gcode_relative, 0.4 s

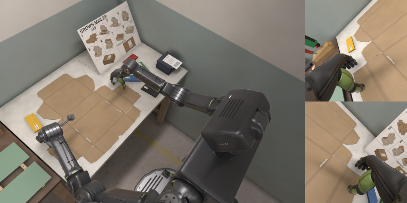R 647 -220 854, -18 -4 -98, 98 0 -18, 66, tips 15 6 124, 21 87 126, 4 87 125, -12 88 122, -27 90 109. L 645 247 856, -18 4 -98, -98 -2 18, 66, tips 15 -7 125, 21 -87 126, 4 -87 125, -12 -88 122, -27 -90 109. Base. Camera 123 365 1883, 24 -50 -83, -80 -59 13

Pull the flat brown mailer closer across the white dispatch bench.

T1 G91 G1 X2.4 Y-4.3 Z-33.7 A0.5 B0.2 C-0.5 S66.1
T2 G91 G1 X2.5 Y-2.1 Z-21.4 A0.0 B0.0 C0.0 S66.2
